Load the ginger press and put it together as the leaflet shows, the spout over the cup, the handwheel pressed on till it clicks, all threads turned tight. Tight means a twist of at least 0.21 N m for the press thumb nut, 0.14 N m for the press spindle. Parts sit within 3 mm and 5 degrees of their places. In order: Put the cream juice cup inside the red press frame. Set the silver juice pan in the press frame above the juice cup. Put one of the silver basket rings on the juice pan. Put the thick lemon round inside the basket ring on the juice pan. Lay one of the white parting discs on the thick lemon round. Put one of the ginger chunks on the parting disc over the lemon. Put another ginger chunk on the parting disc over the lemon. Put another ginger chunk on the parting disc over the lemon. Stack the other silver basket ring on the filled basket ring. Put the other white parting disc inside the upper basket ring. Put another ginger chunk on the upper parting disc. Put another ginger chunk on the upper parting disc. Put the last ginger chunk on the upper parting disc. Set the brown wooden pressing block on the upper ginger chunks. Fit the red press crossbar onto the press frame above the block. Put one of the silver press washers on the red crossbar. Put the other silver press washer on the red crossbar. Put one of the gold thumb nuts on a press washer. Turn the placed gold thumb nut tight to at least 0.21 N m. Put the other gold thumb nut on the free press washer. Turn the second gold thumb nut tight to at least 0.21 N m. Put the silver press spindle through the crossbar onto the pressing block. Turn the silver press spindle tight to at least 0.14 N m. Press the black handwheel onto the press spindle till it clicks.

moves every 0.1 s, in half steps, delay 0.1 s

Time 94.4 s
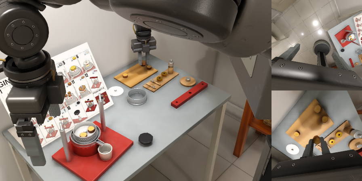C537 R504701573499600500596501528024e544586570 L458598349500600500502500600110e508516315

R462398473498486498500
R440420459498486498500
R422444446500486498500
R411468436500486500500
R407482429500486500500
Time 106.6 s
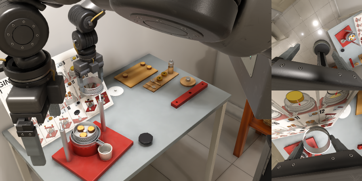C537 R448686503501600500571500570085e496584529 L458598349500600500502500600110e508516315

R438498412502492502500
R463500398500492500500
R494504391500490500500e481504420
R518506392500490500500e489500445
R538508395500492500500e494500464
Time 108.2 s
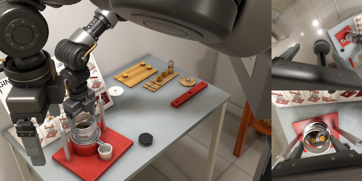C537 R448693456500600500560500580085e486591491 L458598349500600500502500600110e508516315

R500500500
R500504502
R502508500
R502508500
R500508500
R500510500
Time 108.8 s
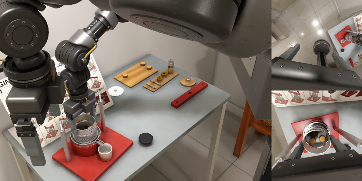C537 R448694456500600500560500580085e487592491 L458598349500600500502500600110e508516315

R500510500
R500510498
R500506500
hold
R502502500500500500513
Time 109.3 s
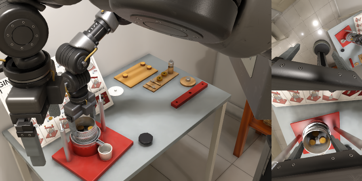C537 R448696456500600500560500580085e487594490 L458598349500600500502500600110e508516315

hold
hold
hold
hold
R500498500
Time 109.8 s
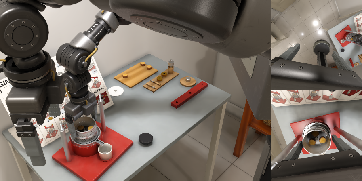C537 R448697456500600500560500580098e487594490 L458598349500600500502500600110e508516315

hold
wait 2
R500480500
R500458500500502500500
R497430504500510500500
R498414512502520500500
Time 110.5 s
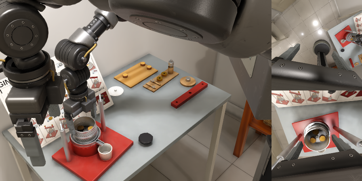C537 R448691456500600500561500579098e486592491 L457598349500600500502500600110e508516315

R489402527500530500500
R482406548500536500460
R469430574500538498460
R464456593500536498460
R471478609500536498460e511484555
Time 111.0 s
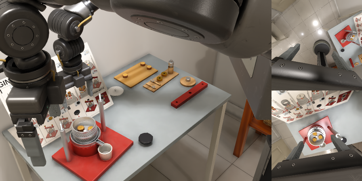C537 R443671467500600500580500560086e486579502 L458598349500600500502500600110e508516315

R485488615500538500460e519490570
R507496615500538500470e526496584
R525500614500536500500e535496593
R540502610500536500500
R547502607500536500500
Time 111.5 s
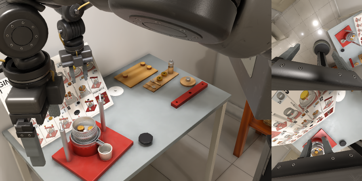C537 R443669494500600500595500532034e491577520 L457598349500600500502500600110e508516314

R553504604500538500500
R555504605500538500500
R557504605500538500500
R555506605500536500500
R556510603500536500500
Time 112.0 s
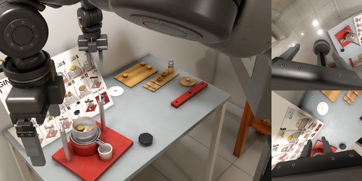C537 R456670520500600500600500501034e505578543 L457598349500600500502500600110e508516314

R554518598500536498500
R549538592500536498500
R543562580500538500500e543524534
R529586556500536500500
R518602536500536500500
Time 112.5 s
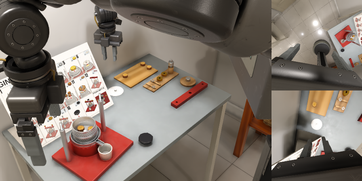C537 R468679542500600500595500470034e519581557 L458598349500600500502500600110e508516314

R509614516500536500500
R503614505502536500500
R500606498502532500500
R498588498500526502500
R500566498500516502500
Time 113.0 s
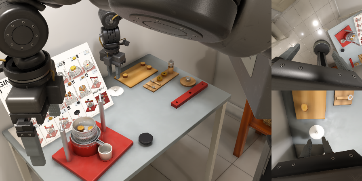C537 R470706546501600500583499444034e518597551 L457598349500600500502500600110e508516314

R500542498
R500522500
hold
hold
hold
R500512500
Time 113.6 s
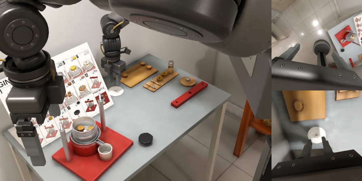C537 R470713546500600500580500440034e517604547 L458598349500600500502500600110e508516314

R500526500
R500538500
R500542500
R500536500
R500528498
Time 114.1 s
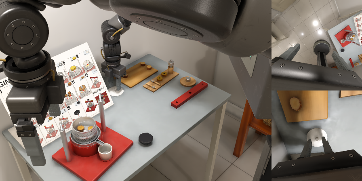C537 R470721546500600500580500440034e516609543 L458598349500600500502500600110e508516314

R500514500
hold
hold
R500500500500502500473
hold
hold
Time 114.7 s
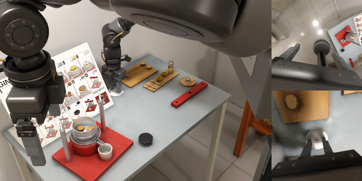C537 R470723546500600500580500440034e515612540 L458598349500600500502500600110e508516314

hold
hold
hold
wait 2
R500480500500498500500
R500458500
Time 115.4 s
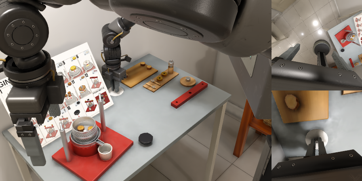C537 R470723546500600500579500439011e515612540 L458598349500600500502500600110e508516314

R500428500500494500500e510440548
R500410500500490500500
R502394500500486500500
R500386500500484500500
R499382496500482500500
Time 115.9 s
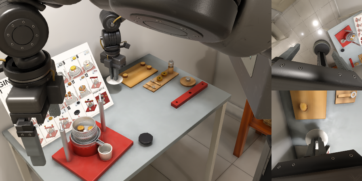C537 R470704546499600500584501445011e518598551 L458598349500600500502500600110e508516314

R495384491498482498500
R488390476498484498500
R477398458500484498500e480444497
R465422433500484498500
R454446413500484498500
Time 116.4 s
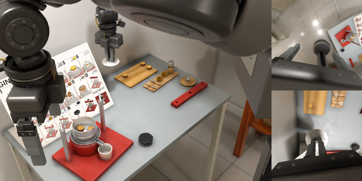C537 R467677540499600500591501458011e520583557 L458598349500600500502500600110e508516315

R448470398500484498500
R445486395500484500500
R445494395500484500500
R445496395500484500500e433496416
R445496393500484500500e435486408
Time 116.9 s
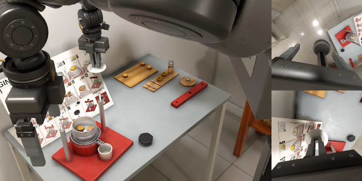C537 R454671516500600500596500471011e505580543 L457598349500600500502500600110e508516314

R447496396500484502500e442484409
R449494394500484502500
R455496393500484500500
R468498389500484500500
R483502386500484500500
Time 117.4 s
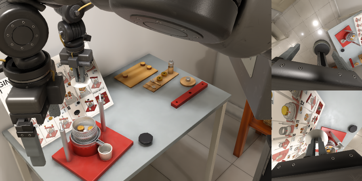C537 R442670490500600500599500484011e491578520 L458598349500600500502500600110e508516315

R503504387500484502500e480496428
R521510388500484502500e484492436
R534528398500484502500e487504443
R538548409500484500500e493528444
R529566436500484500500
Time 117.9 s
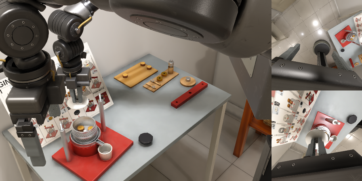C537 R445674463499600501600501498011e486578501 L458598349500600500502500600110e508516315

R517572462498488500500
R506562487
R503544496500498500500
R502522500
hold
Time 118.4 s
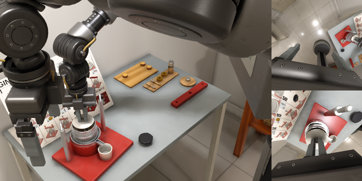C537 R448688456500600500600500505011e486588493 L457598349500600500502500600110e508516314

hold
hold
hold
R500500502
hold
